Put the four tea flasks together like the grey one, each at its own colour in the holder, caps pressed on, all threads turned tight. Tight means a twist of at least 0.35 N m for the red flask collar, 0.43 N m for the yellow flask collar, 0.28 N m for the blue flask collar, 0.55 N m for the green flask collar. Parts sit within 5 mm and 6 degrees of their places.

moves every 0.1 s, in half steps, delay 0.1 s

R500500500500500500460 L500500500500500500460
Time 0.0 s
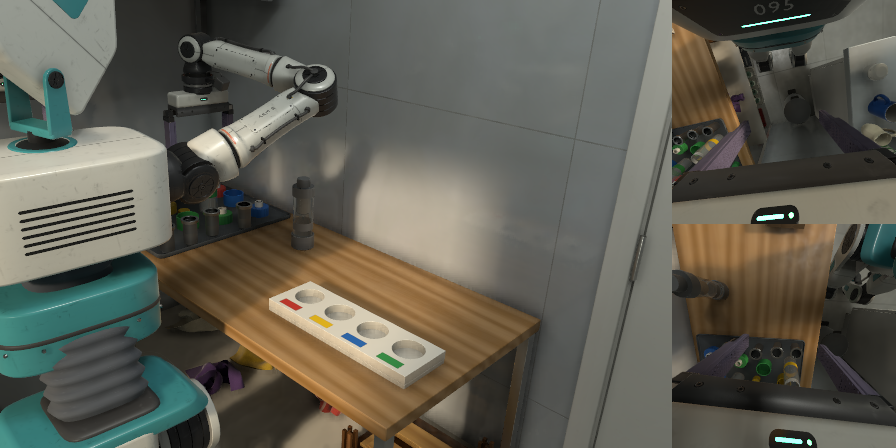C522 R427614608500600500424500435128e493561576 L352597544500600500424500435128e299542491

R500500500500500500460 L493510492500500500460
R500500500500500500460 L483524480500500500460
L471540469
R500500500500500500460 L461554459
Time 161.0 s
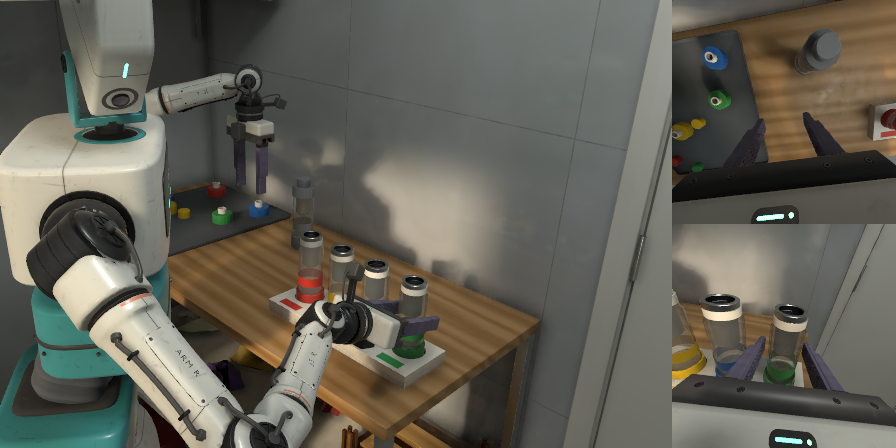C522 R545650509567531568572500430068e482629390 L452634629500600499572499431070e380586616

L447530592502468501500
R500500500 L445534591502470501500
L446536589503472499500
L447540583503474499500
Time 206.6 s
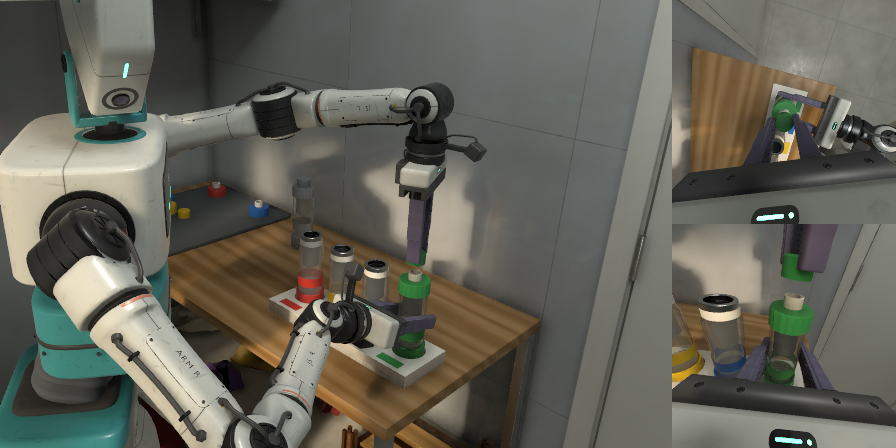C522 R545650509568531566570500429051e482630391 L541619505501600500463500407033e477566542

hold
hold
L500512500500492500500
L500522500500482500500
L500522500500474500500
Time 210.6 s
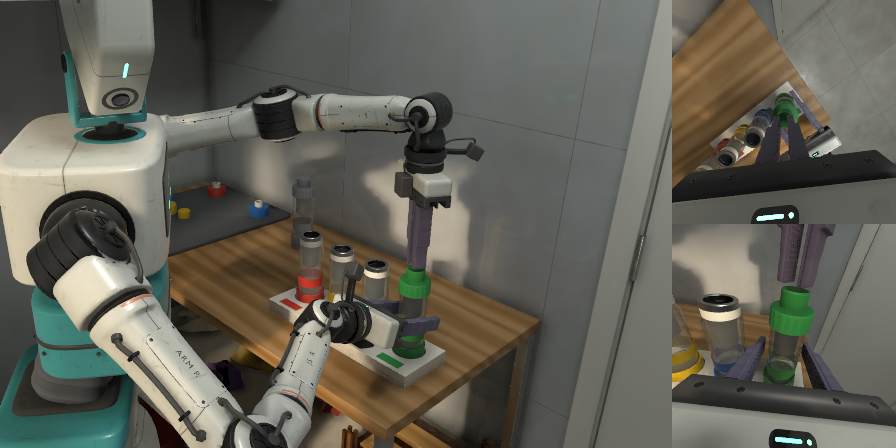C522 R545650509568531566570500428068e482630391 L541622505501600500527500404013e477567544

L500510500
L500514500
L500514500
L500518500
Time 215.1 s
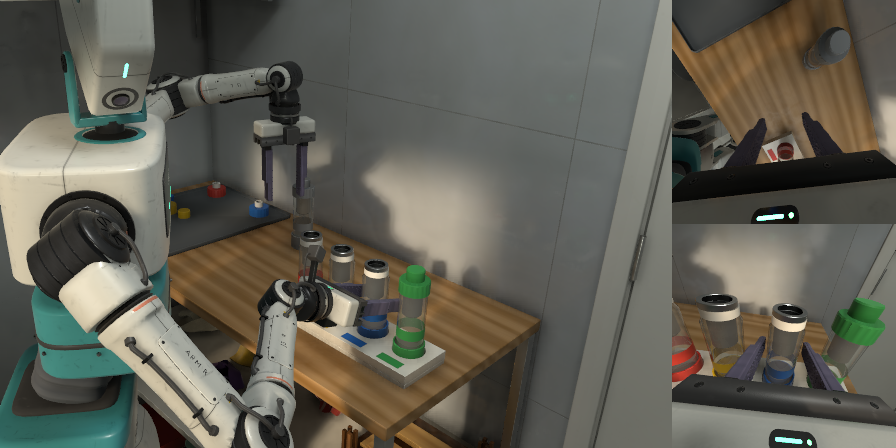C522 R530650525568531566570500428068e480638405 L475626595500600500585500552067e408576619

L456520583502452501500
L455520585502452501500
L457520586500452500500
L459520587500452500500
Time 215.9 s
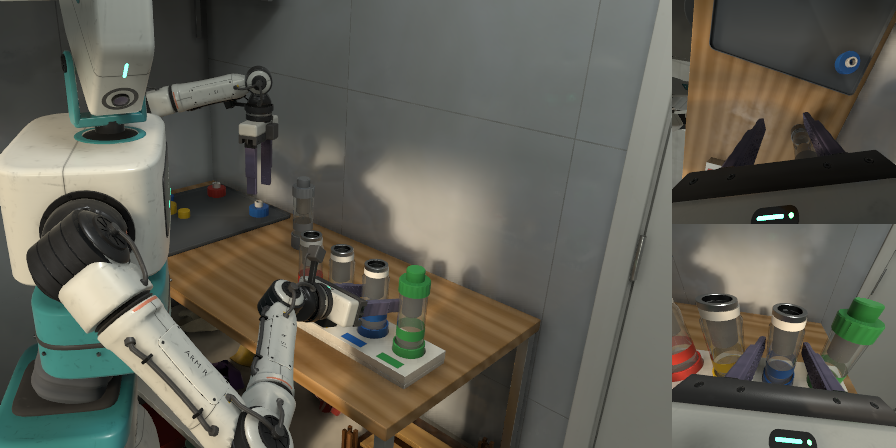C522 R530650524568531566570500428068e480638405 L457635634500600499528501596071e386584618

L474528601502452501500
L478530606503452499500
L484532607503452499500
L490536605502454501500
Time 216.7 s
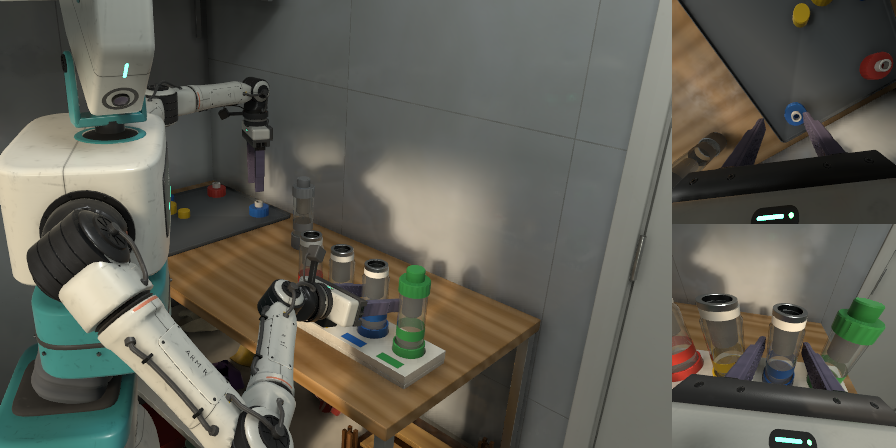C522 R530650524568531566570499428068e480638405 L450650677499600499463501593071e401582619

L508532532
L508526515502500501500
L503514506
L504504502
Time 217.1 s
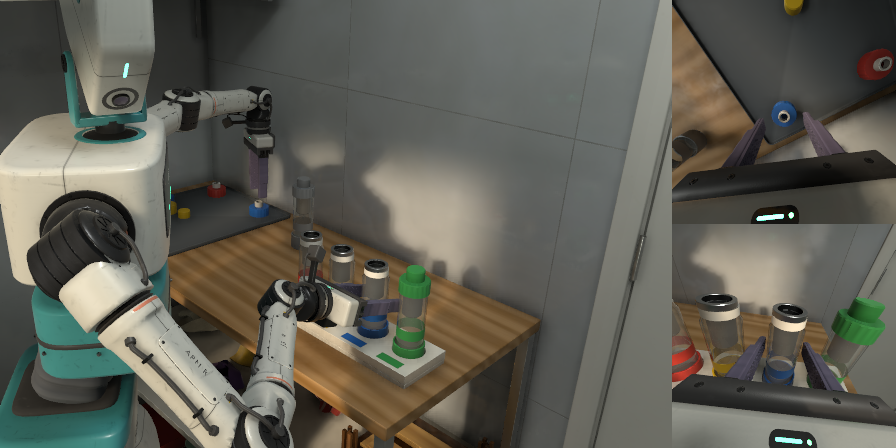C522 R530650525568531566570499428068e480638405 L451656683499600499460501592071e414583618

hold
hold
L500500500
hold
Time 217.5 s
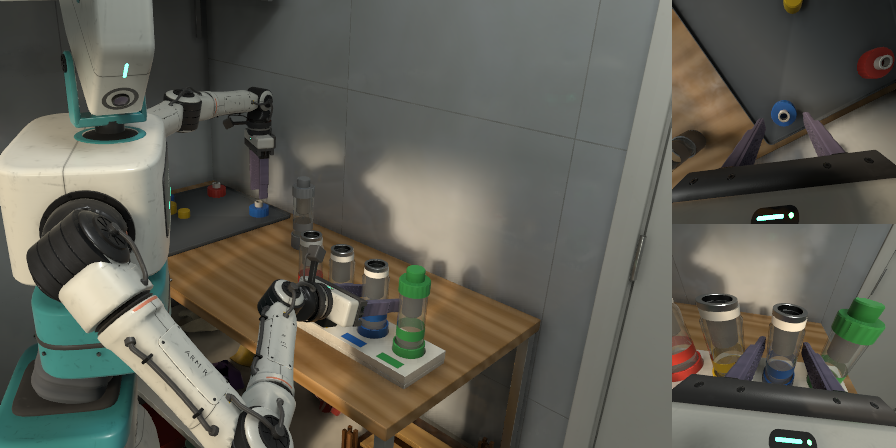C522 R530650525568531566570500428068e480638405 L451656683499600499460500592071e414584618

hold
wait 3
R496498498
hold
hold
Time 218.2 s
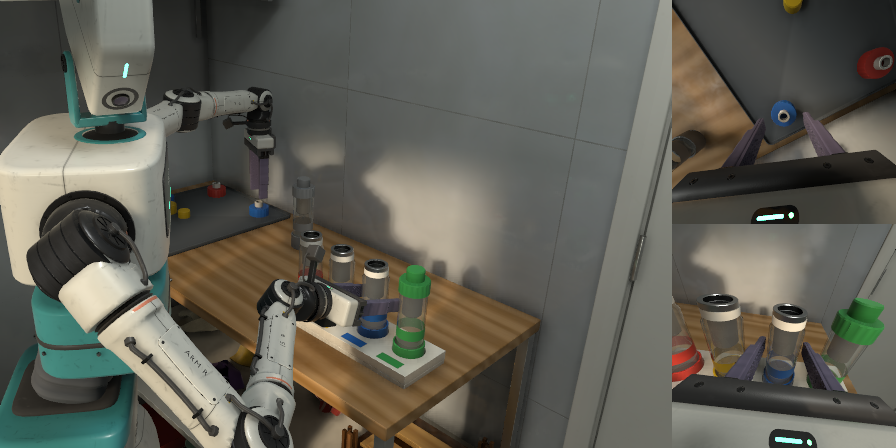C522 R529650524568531566570500428068e480638405 L451656683499600500460500592071e414584618

hold
L500522500
L500542500
L500550500
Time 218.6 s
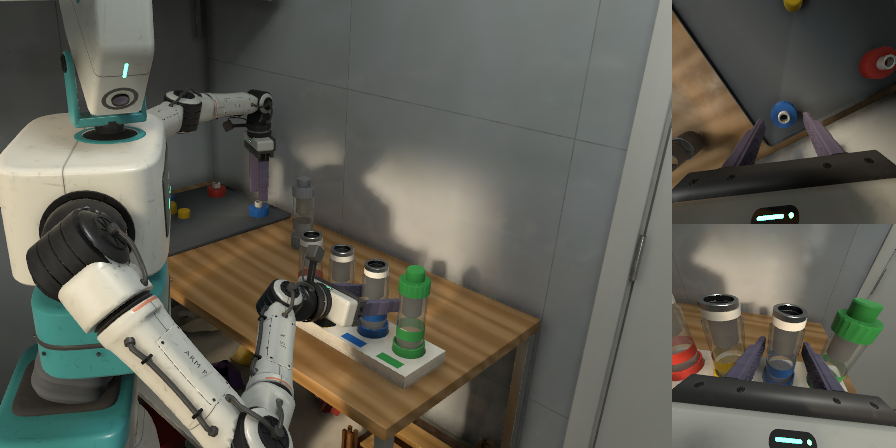C522 R529650524568531566570499428068e480638405 L451660683499600500460500592071e414584618

L500548500
L500536500
L502524501
L500512500
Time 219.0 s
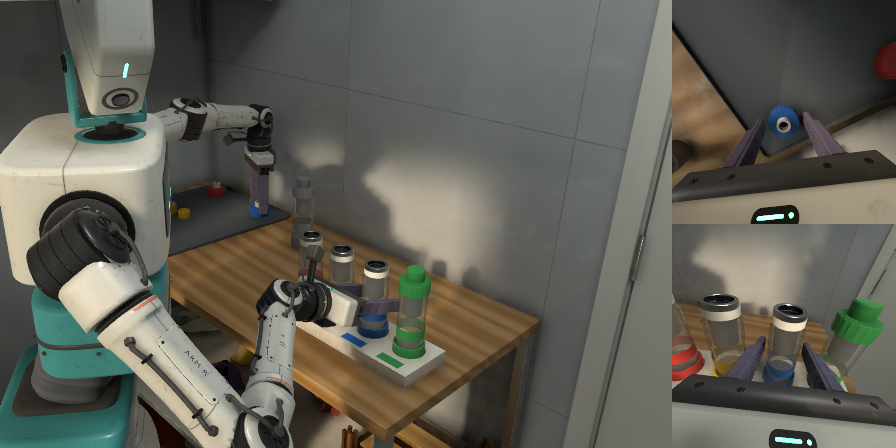C522 R529650524568531566570499428068e480638405 L451669683499600499460500592071e417589618

hold
L500500500
L500500500500500500473
hold
L500500500
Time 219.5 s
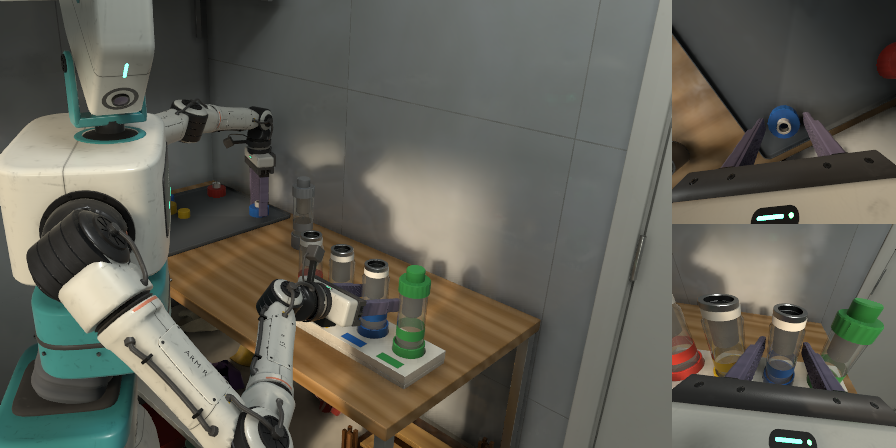C522 R529650524568531566570499428068e480638405 L451670683499600499460500592071e417590617

hold
hold
hold
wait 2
R499500502 L498480483500504500500
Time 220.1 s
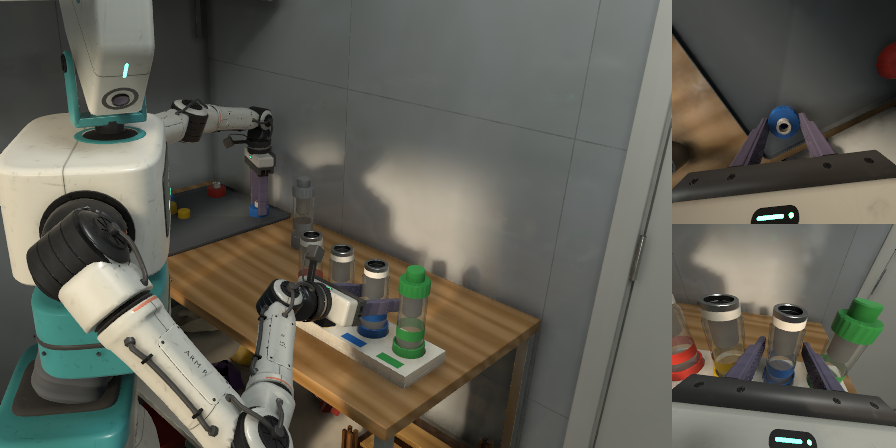C522 R529650524568531566570500428068e480638405 L451670683499600499460500592056e417590617

L493462462500508500500
L490458443501512498500
L494464431498518499500
R500500500500500500471 L500466419497522501500
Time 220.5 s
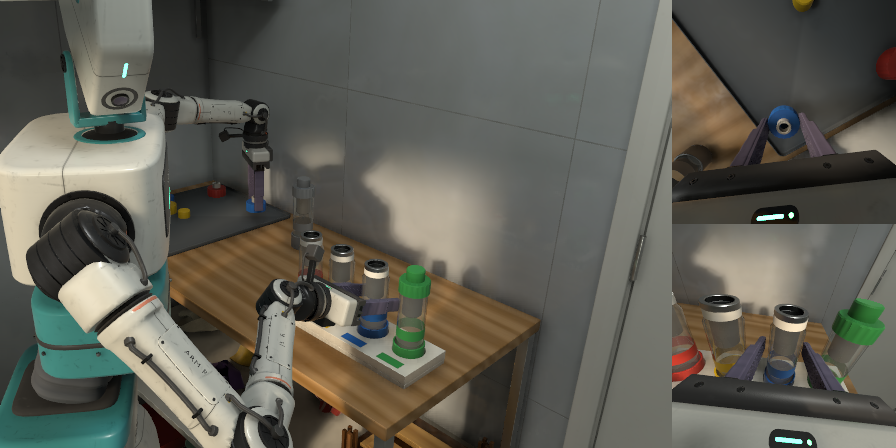C522 R529650525568531566570499428068e480639405 L450662674500600501466499594056e402585619

L505464405497526501500
L512460396497528501500
L519460395497530501500
L526462396497532501500
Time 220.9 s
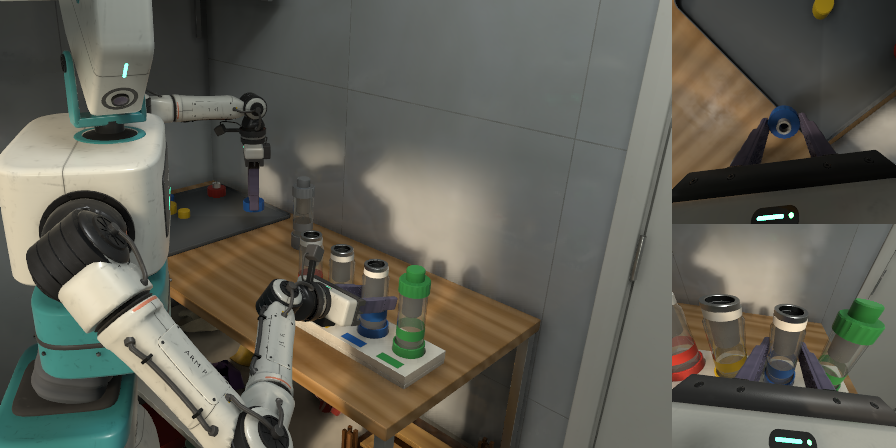C522 R529650525568531566570499428051e480639405 L451654653500600501485499599056e386585618

L532462397497532501500
L535462399497534501500
L540462399497534501500
L543462401497534501500
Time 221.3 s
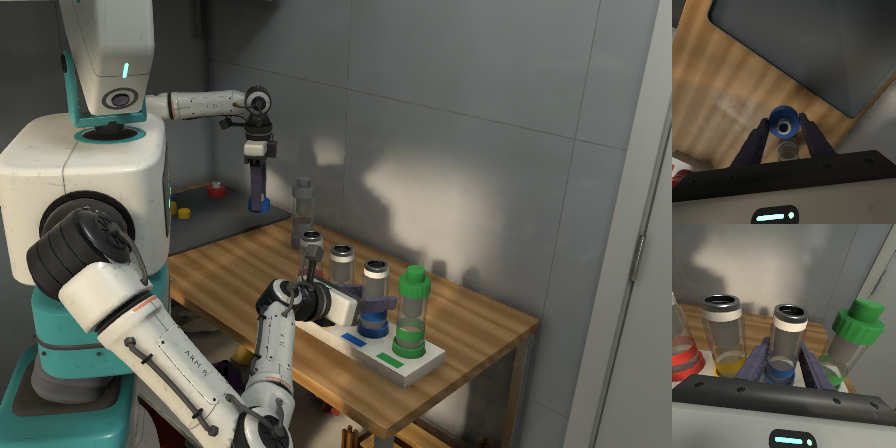C522 R529650525568531566570500428051e480639405 L458646632500600501509499600056e384585617

L546462404497536501500
L550464406497536501500
L553464408497534501500
L555464409497534501500e570476501
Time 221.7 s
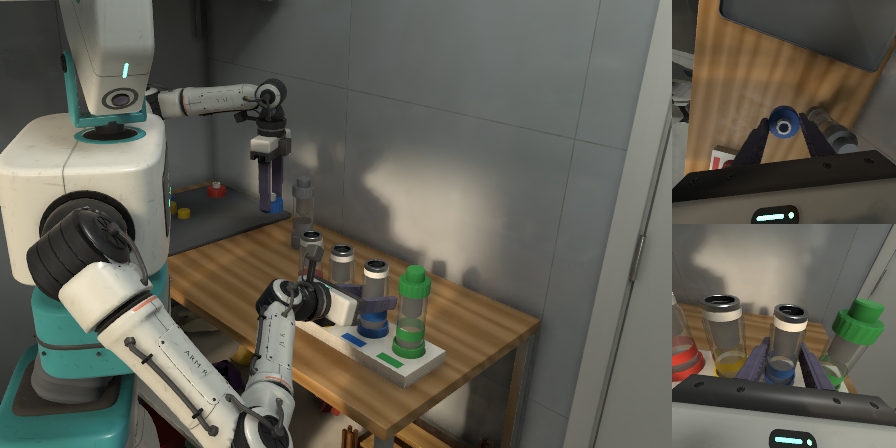C522 R529650525568531566570500428051e480639405 L468637611499600501535499594056e393583619

L555464409498536499500e573468498
L556462412500536500500
L557466413500534500500
L559466414498534499500
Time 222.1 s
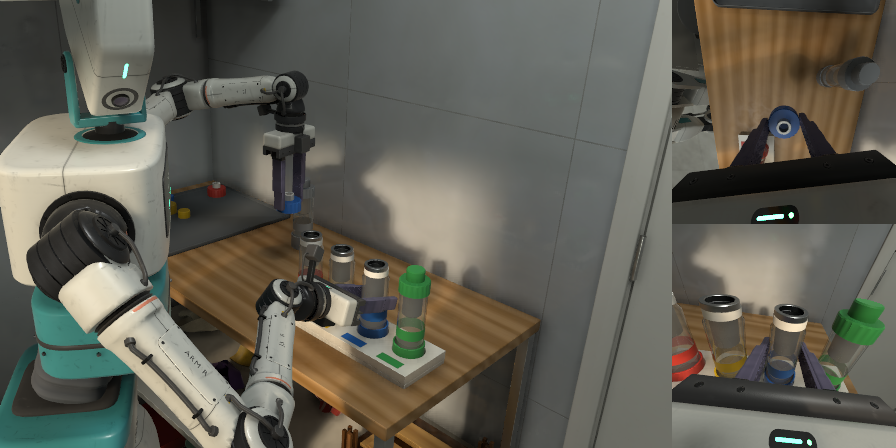C522 R529650525568531566570500428051e480639405 L480629591499600501559500581056e410577618

L562468413498534499500
L562468413498534499500
L562468413498534499500
L562470413498534499500e582466453
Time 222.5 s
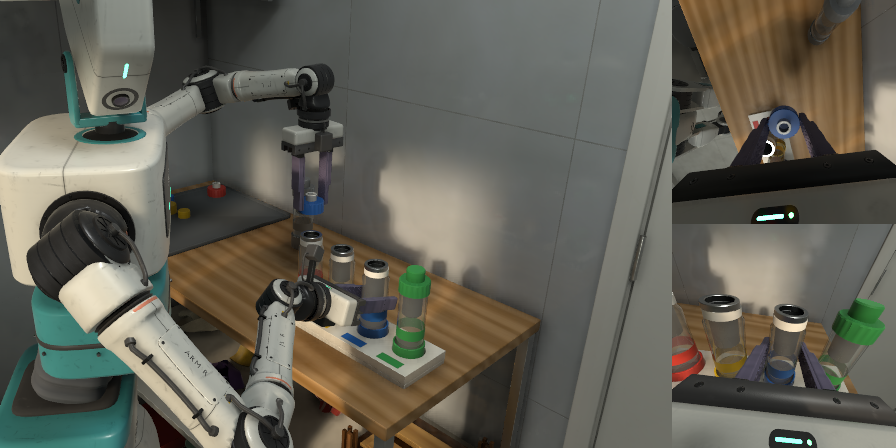C522 R529650525568531566570500428051e480639405 L494622572499600501578500563056e430571613

L562472413501532498500e581470446
L562474413501530498500e580476438
L563480411498530499500e577480432
L561482410498530499500
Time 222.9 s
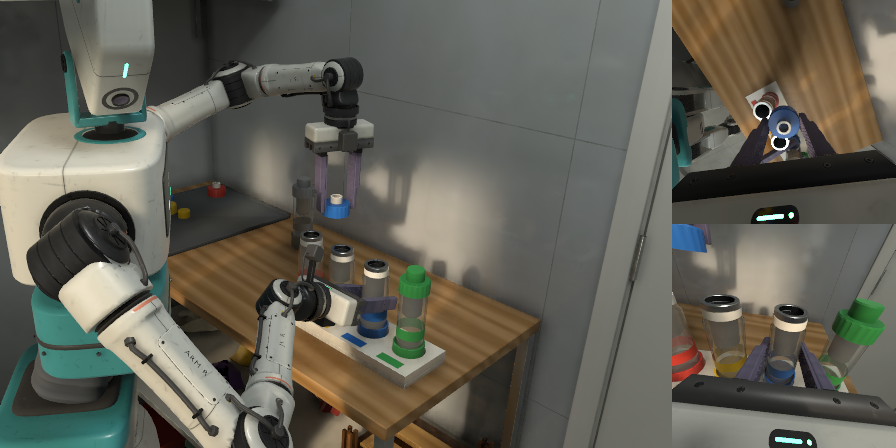C522 R529650525568531566570500428051e480639405 L507616553499600501591501542056e448565600

L559486409499528497500
L556494407499526497500
L549504411499524497500
L541516422501520498500
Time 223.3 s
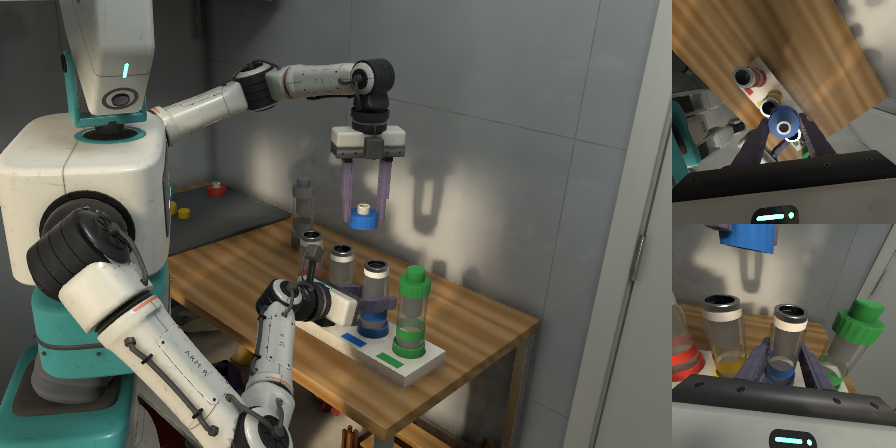C522 R529650525568531566570500428051e480639405 L519614533499600501597501522056e463562583

L529528441500512500500
L516534461498506499500
L507532483
L501522494
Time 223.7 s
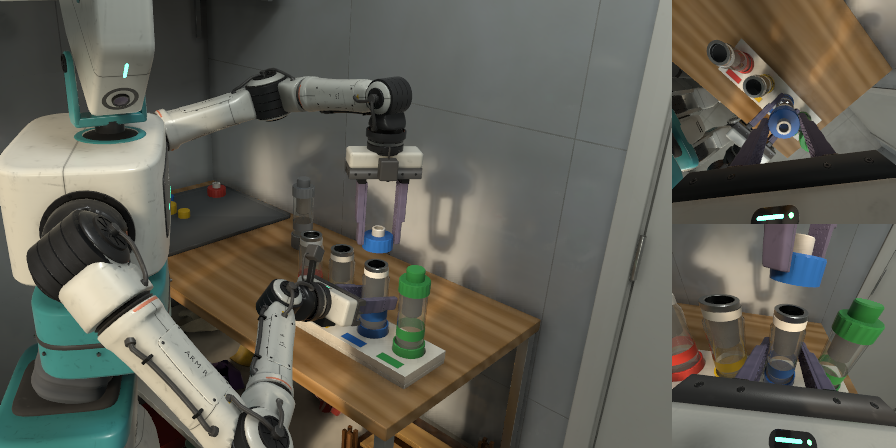C522 R529650524568531566570500428051e480639405 L525620521499600501599500514056e471564571

L500512500
hold
hold
hold
hold
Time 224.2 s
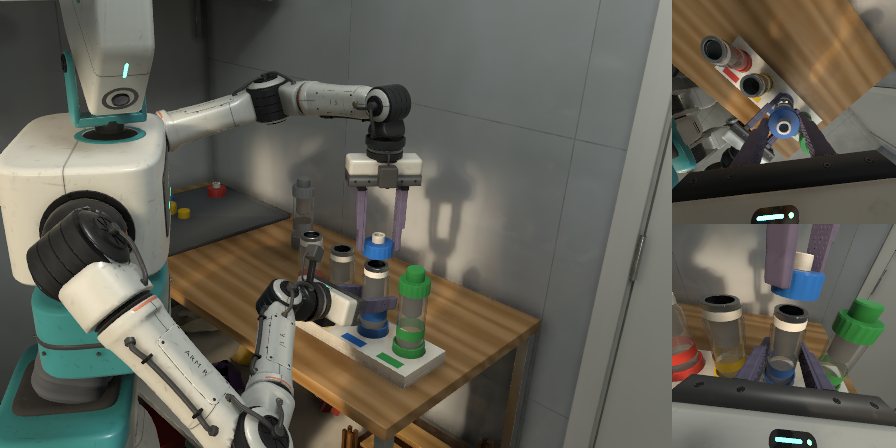C522 R529650525568531566570499428051e480639405 L525622521500600500599500514056e471565571

L497510501
L497520501
L499524502
L500520500
L500516500
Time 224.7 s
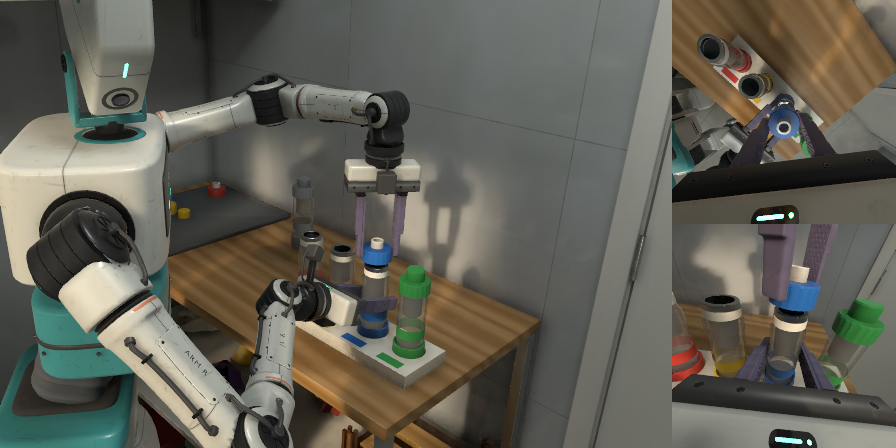C522 R529650525568531566570499428051e480639405 L525626521500600500599500514056e471567572

L500512500500502500500
L500510500500516500500
L500514500502532501500
L497516501502538501500
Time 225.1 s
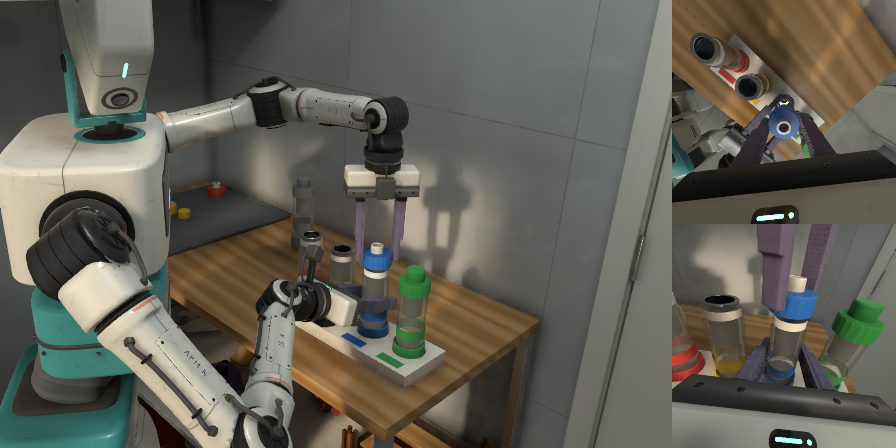C522 R529650524568530566570500428051e480639405 L525628521500600500600500509056e471568573

L497518501502540501500
L498518504502540501500
L498516504504540502500
R500500500 L499510502502540501500
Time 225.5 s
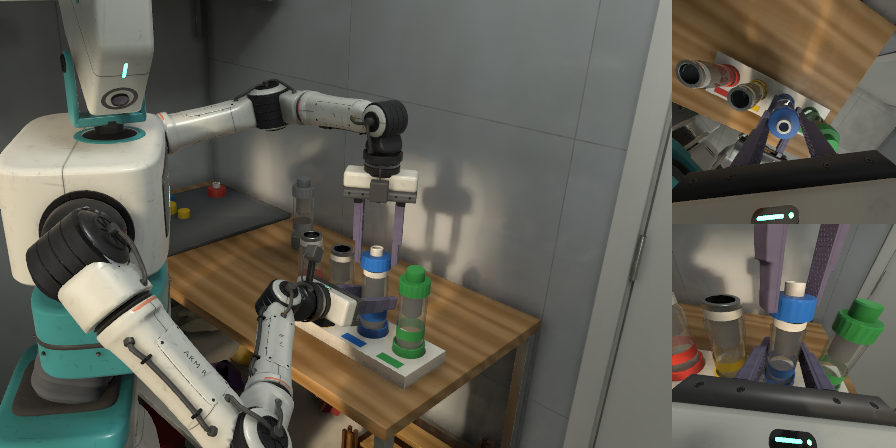C522 R529650525568531566570499428051e480639405 L525629521500600500598500481056e471569573

L501512498499540502500
L501514498497540501500
L501514498497536501500
L501514498499524502500
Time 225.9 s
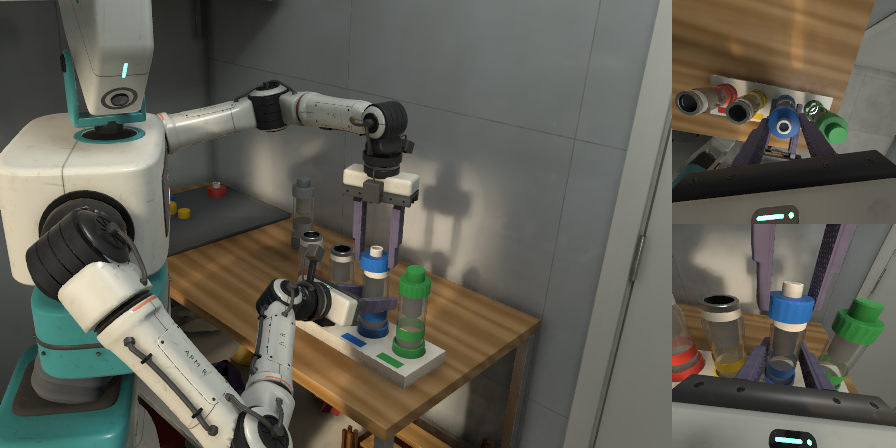C522 R529650524568531566570500428051e480639405 L524629521501600501588500453056e471570573

hold
hold
hold
L500508500497510501500
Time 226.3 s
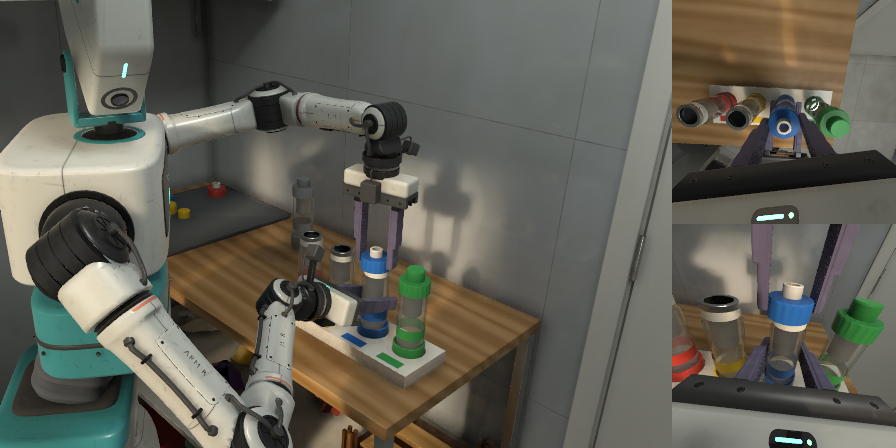C522 R529650524568531566569500428051e480639405 L525630521501600502583500445056e471570573

L500504500497520501500
L500504500499524502500
L500504500499524502500
L498504499499524502500
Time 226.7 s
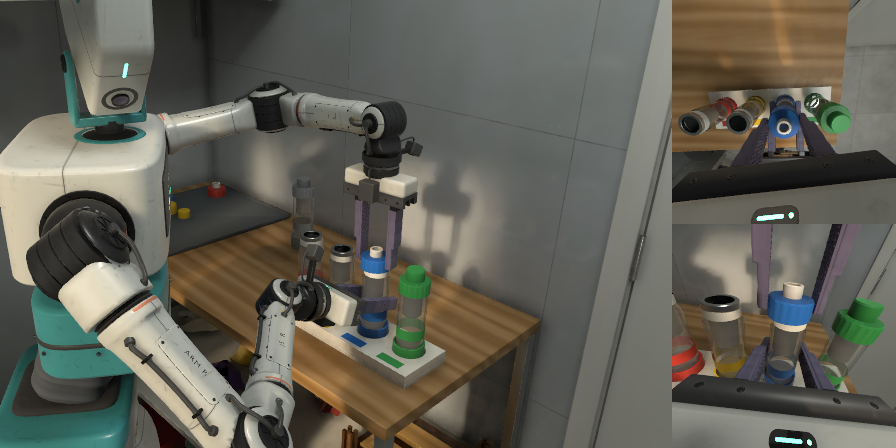C522 R529650524568531566570500428051e480639405 L525630521501600501576500435056e471570573

L498504499499524502500
L499504497500524500500
L502504496500524500500
L502504496499524502500
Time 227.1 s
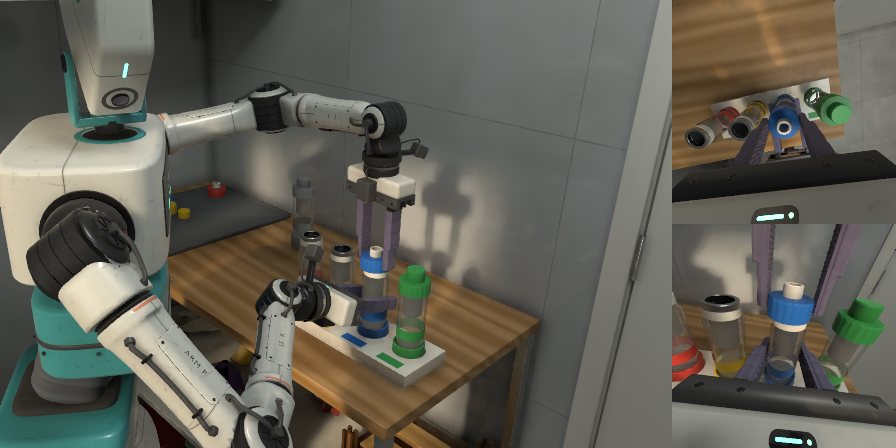C522 R529650524568531566570500428051e480639405 L524630521501600501564500423056e471571573

L503504499499524502500
L502504501499524502500
L500504500499524502500
L499504502500522500500
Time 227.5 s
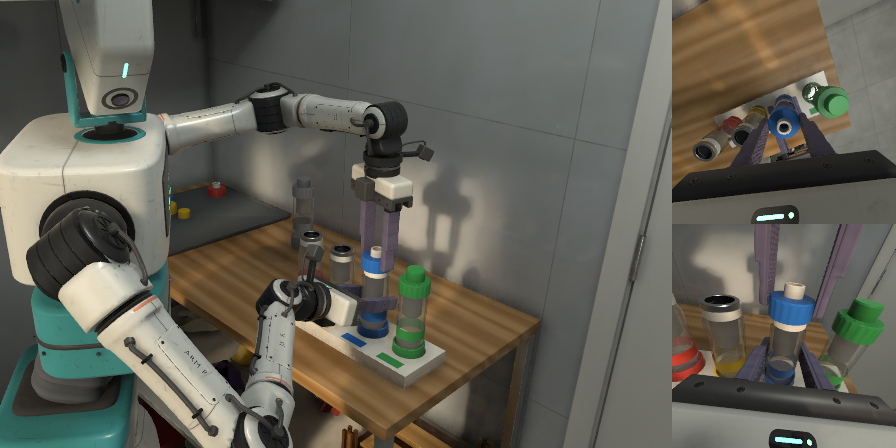C522 R529650524568531566570500428051e480639405 L525630521501600501549500413056e471571573

L497504501500524500500
L497506501499524502500
L498506499499524502500
L497508496499524502500
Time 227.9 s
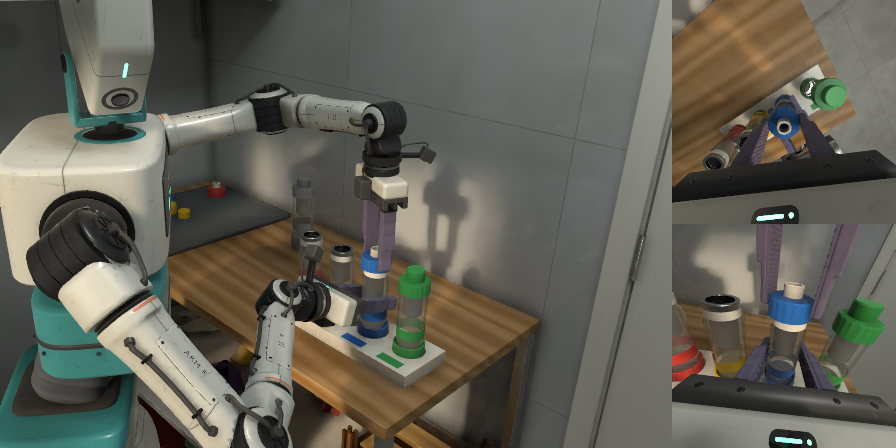C522 R529650524568530566570500428051e480639405 L525630521501600500534500406056e471571574

L497508496501524503500
L498510499501524503500
L498512499499522502500
L496512498499514502500
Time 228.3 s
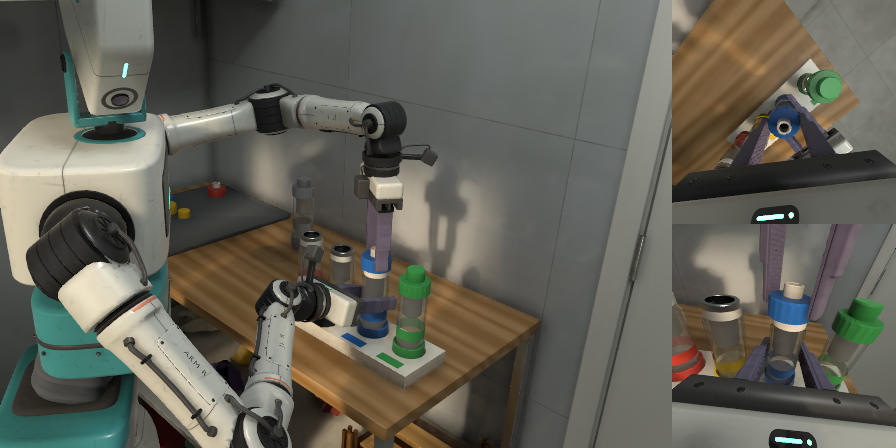C522 R529650524568530566570500428051e480639405 L525630521502600501517500401056e471572573

hold
hold
L498498499
L497484501500498504500
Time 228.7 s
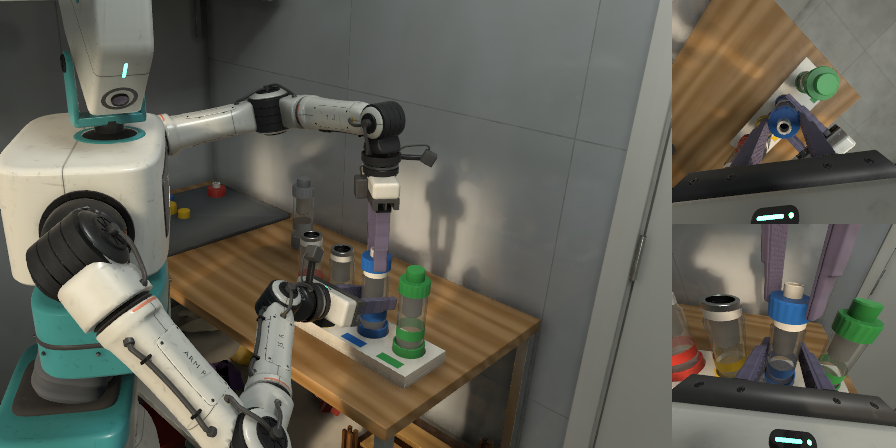C522 R529650524569530566570500428051e480639405 L525630521502600500511500401056e471572574

L500476500499484502500
L500474500500470500500
L500478500500462500500
L501482498500462500500
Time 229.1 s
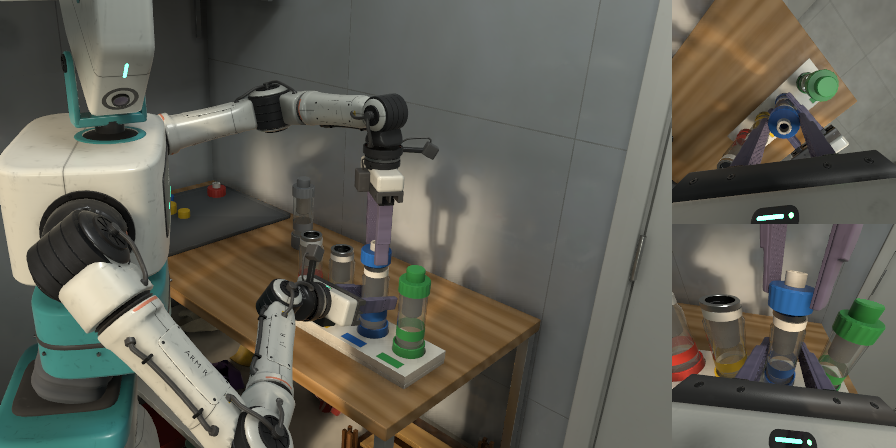C522 R529650525568531566570499428051e480639405 L525626521500600500522500403056e471570573

L501486498500462500500
L498490499500462500500
L498494499500462500500
L500498500502464501500
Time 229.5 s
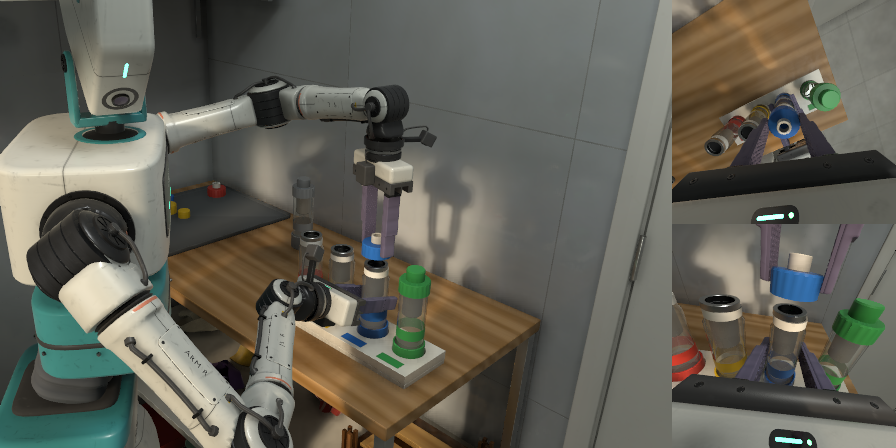C522 R529650525568531566570500428051e480639405 L525623521500600500550500413056e471568572

L500500500502478501500
hold
hold
hold
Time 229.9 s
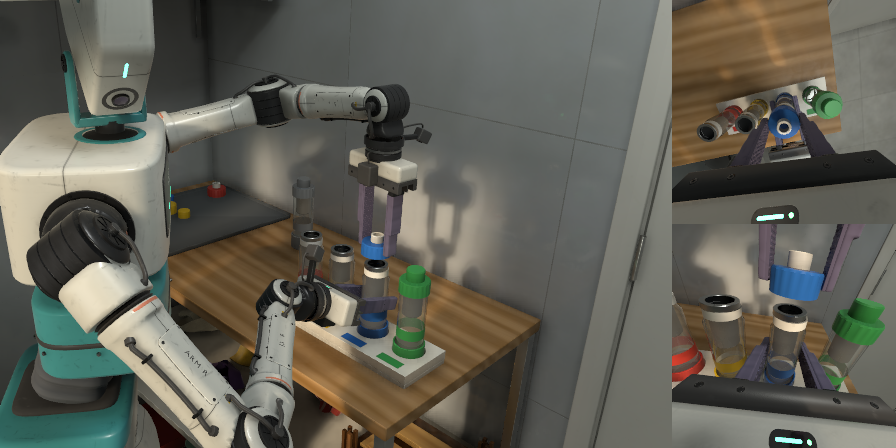C522 R529650525568531566570500428051e480639405 L524622521500600501564501423056e471567572

hold
L499510502
L499520502
L499524502
L500520500
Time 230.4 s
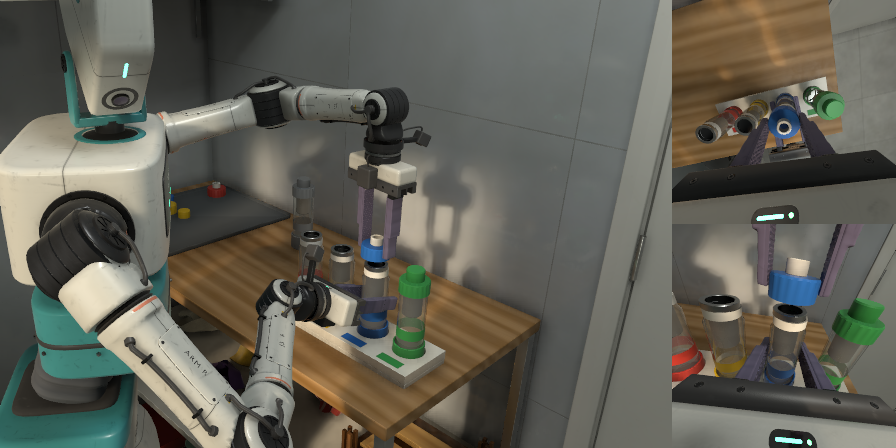C522 R529650525568531566570500428051e480639405 L524624521500600501564501423056e471568572

L500516500
L500514500
L503512499498510499500
L503512499500518500500
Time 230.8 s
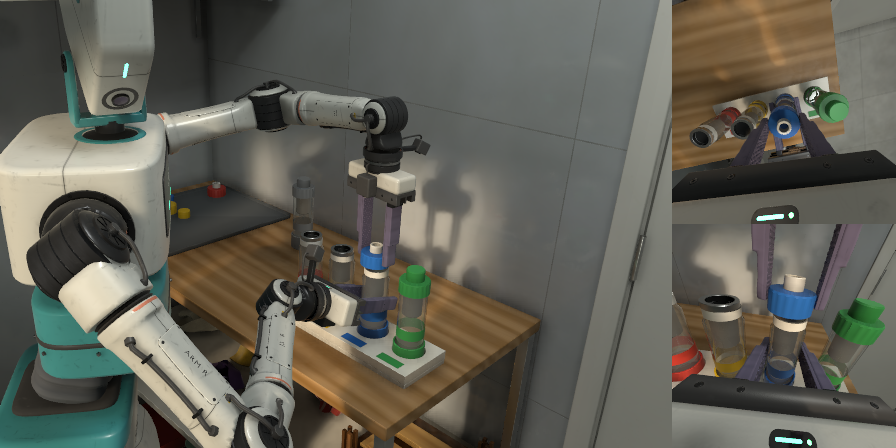C522 R529650525568531566570500428051e480639405 L524628521500600501564500423056e471570573

L501516498499522502500
L501518498499524502500
L499518502499526502500
L496516503501526503500
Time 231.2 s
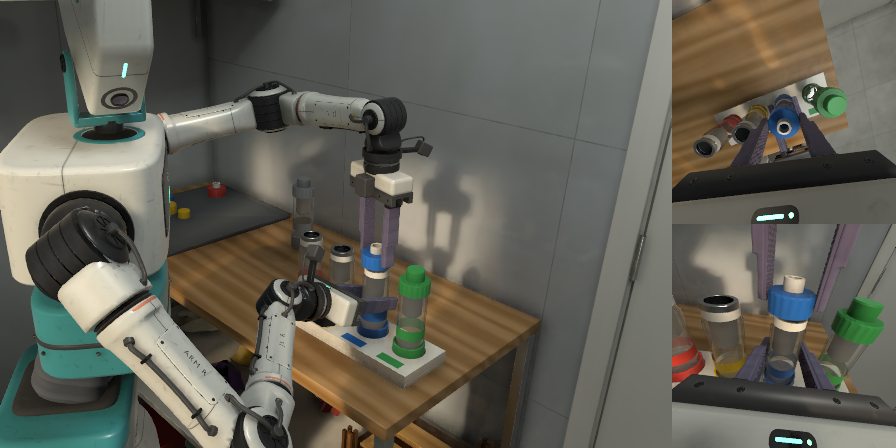C522 R529650524568531566569500428051e480639405 L525628521502600501552500414056e471570573

L496516500500524504500
L495516497500524504500
L497516496500524504500
L498514495500524504500
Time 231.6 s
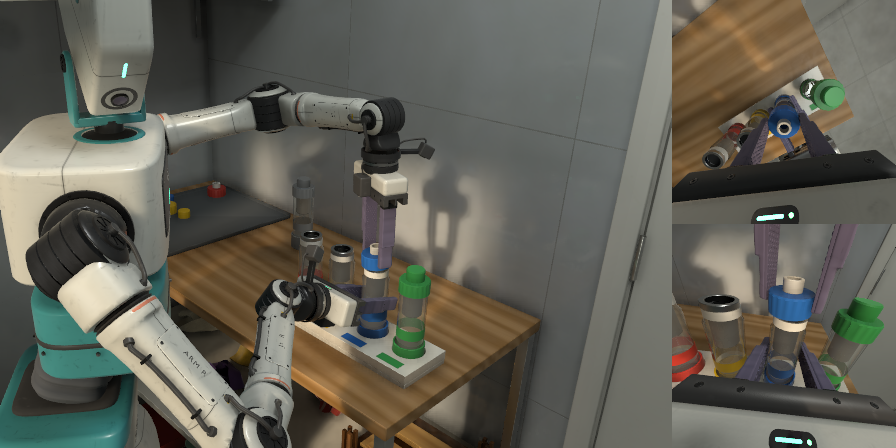C522 R529650524569530566569500428051e480639405 L525628521502600500536499407056e471571574

L500514496502518505500
L499514497503512504500
L498514499501510503500
L498514499498510504500
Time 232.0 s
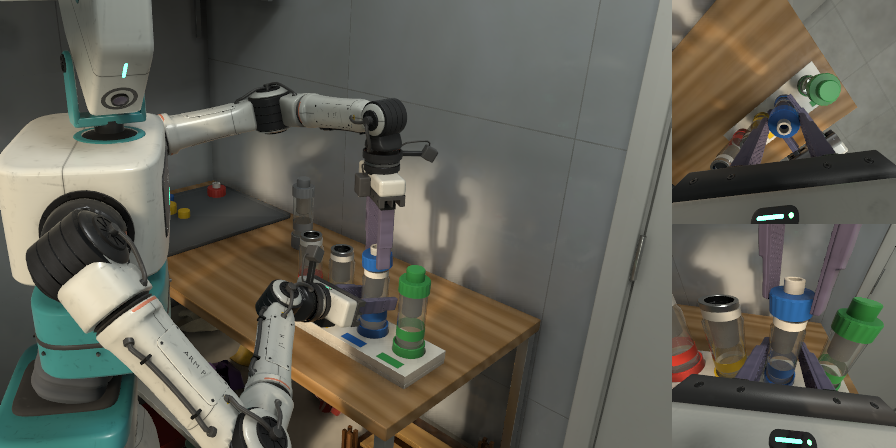C522 R529650524569530566569500428051e480639405 L525628521502600501524500403056e471571573

L502502501499508502500
L503498499500508500500
L502498501501514498500
L501500503501520498500
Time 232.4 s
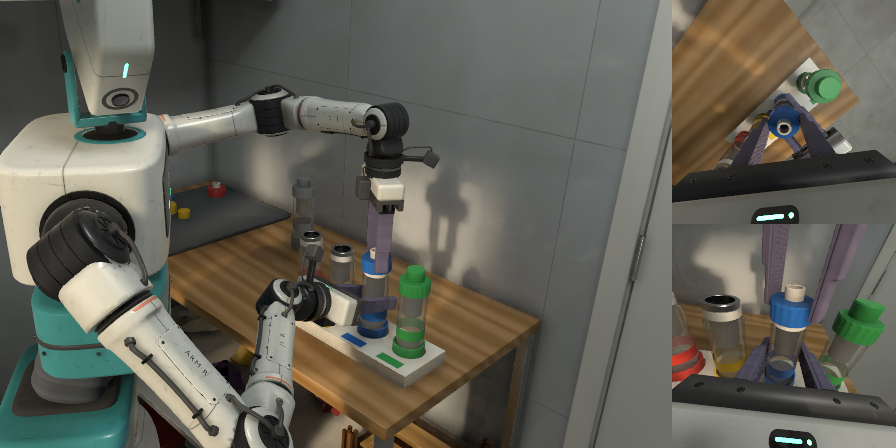C522 R529650525568531566570500428051e480639405 L525630521500600500518500402056e472572573

L500500504500522500500
L500500504500524500500
L499500502500524500500
L498502499500522500500
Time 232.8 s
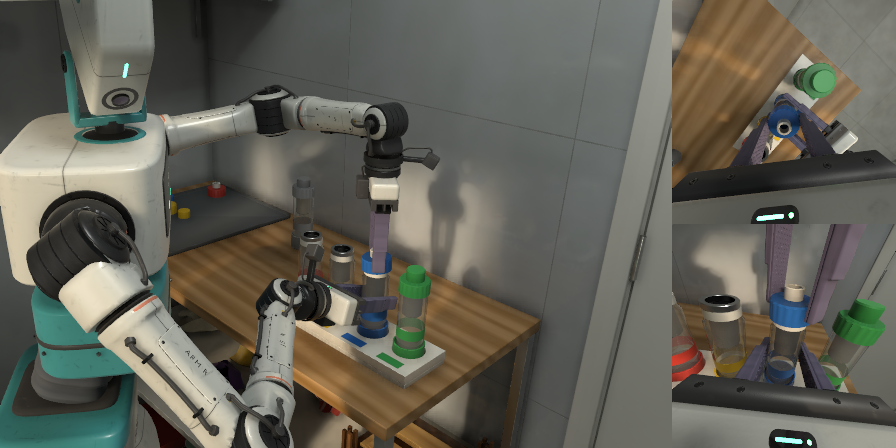C522 R529650525568531566570499428051e481638405 L525630521500600500501500400056e472572573

L498502499500522500500
L500504500500522500500
L500504500500522500500
L500506500500522500500
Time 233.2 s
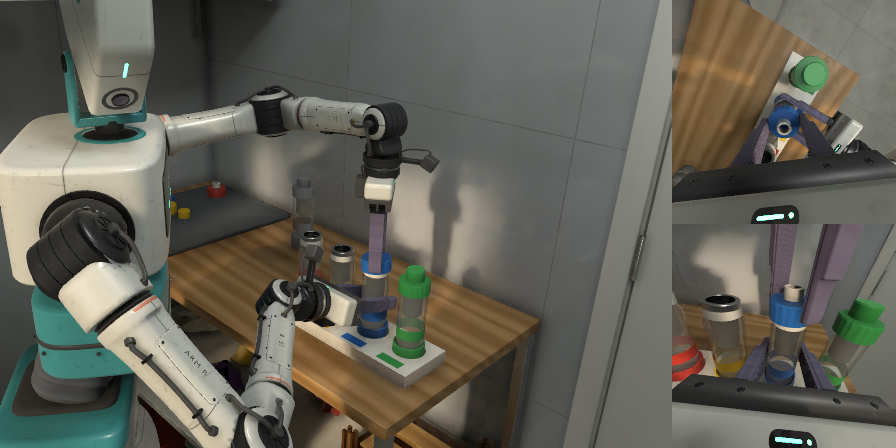C522 R529650525568530566570499428051e480639405 L525630521501600500484500401056e472573573

L499506502500514500500
hold
hold
hold
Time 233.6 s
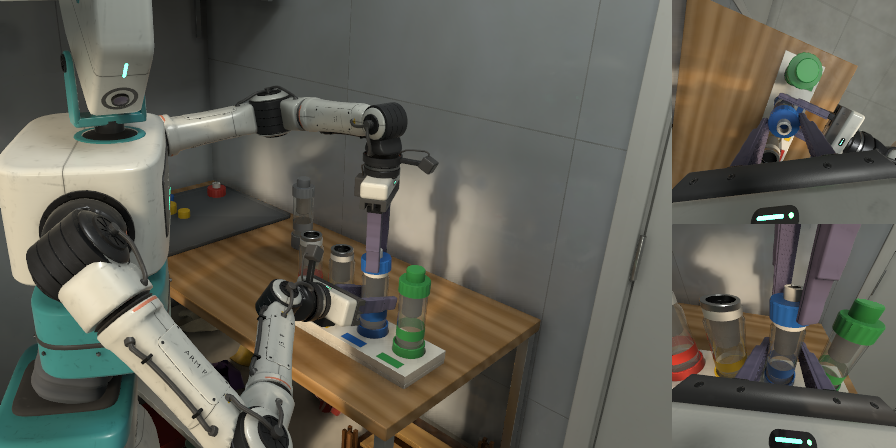C522 R529650525568530566570499428051e480639405 L525630521501600499474500404056e471573574

L500494500
L500482500502496501500
L500474500500484500500
L501474498501470498500
L502478501500462500500
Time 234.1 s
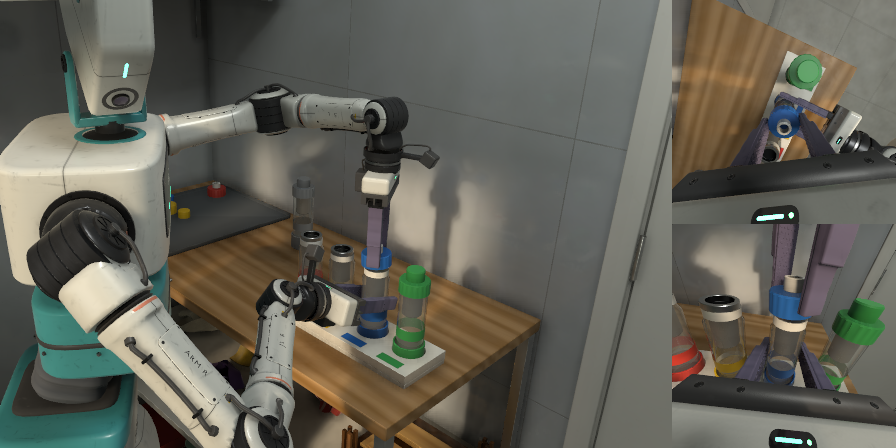C522 R529650525568531566570500428051e480639405 L525627521500600500478500402056e471571573

L503482499500460500500
L501486498500462500500
L500488500500462500500
L500494500500462500500
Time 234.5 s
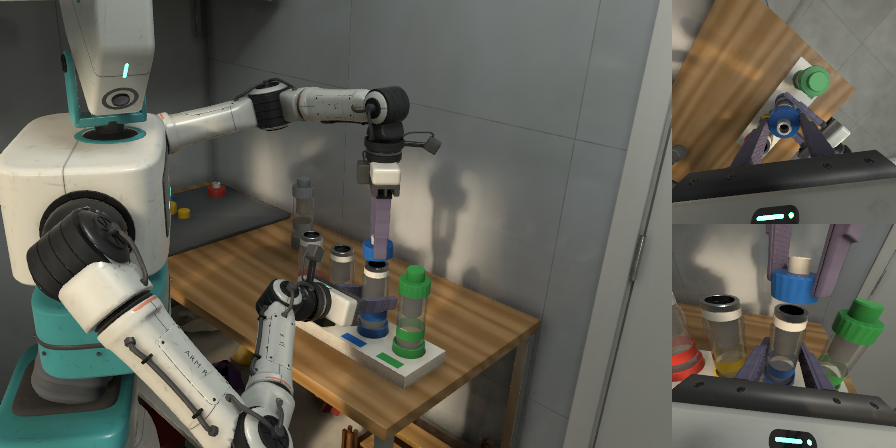C522 R529650524568531566570500428051e480639405 L525623521501600500507500400056e471569572

L500498500500464500500
L501500498500478500500
hold
L500500500
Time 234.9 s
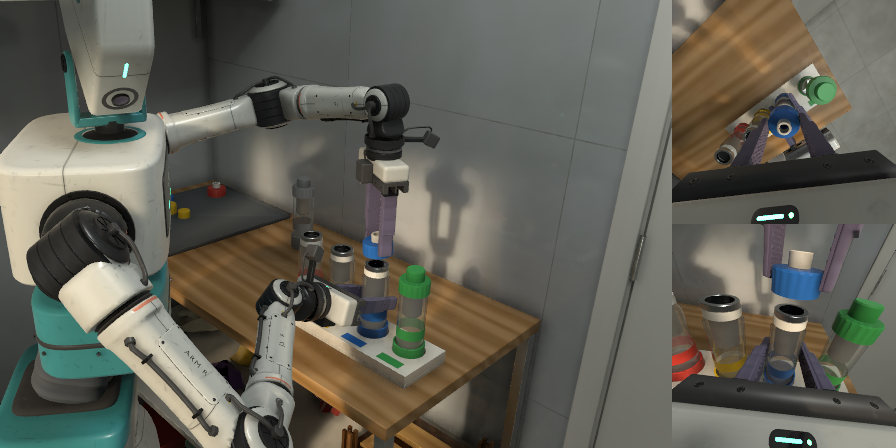C522 R529650524568531566570499428051e480639405 L525622521501600500531500405056e471568572

hold
hold
L500510500499500506500
L498520499496500512500
L498524499497500510500
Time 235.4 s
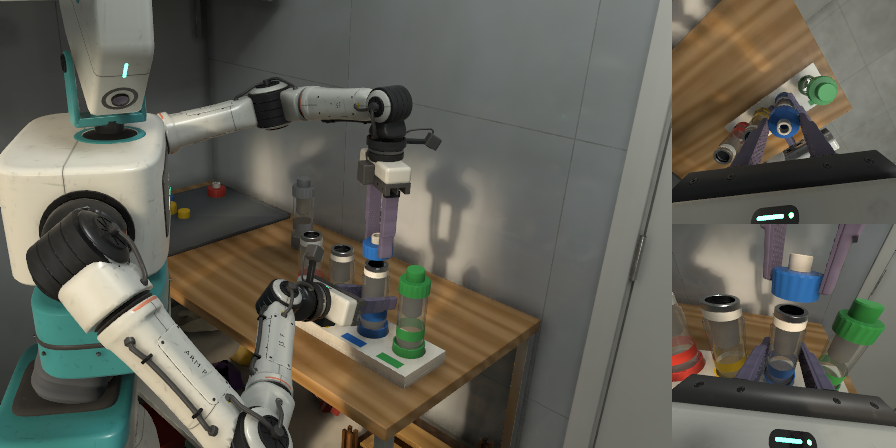C522 R529650525568531566570499428051e480639405 L525623521498600500532500405056e472568571

L499522502
L499516502
L500512500500502500500
L500510500500510500500
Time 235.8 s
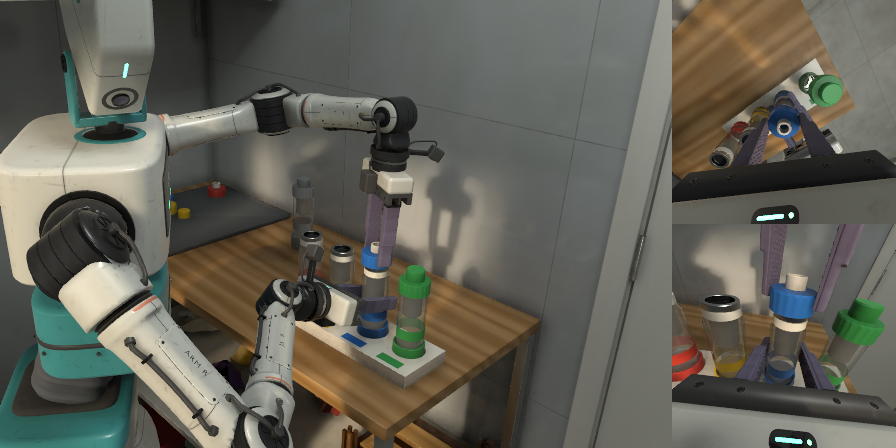C522 R529650525568531566570499428051e480639405 L525628521495600499531501405056e472571571

L500510500500518500500
L500508500500522500500
L500506500500524500500
L500502500500524500500
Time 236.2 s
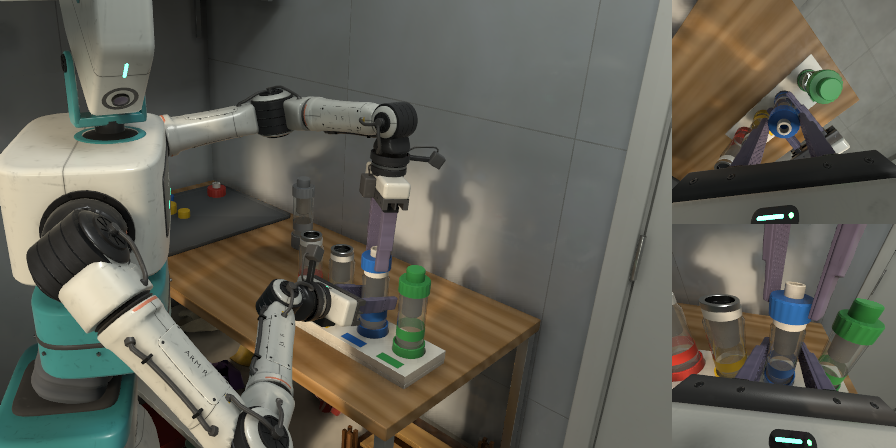C522 R529650525568531566570499428051e480639405 L525630521494600500518501402056e473572570

L497500501500522500500
L498500499500522500500
L498500499500522500500
L501500498500522500500
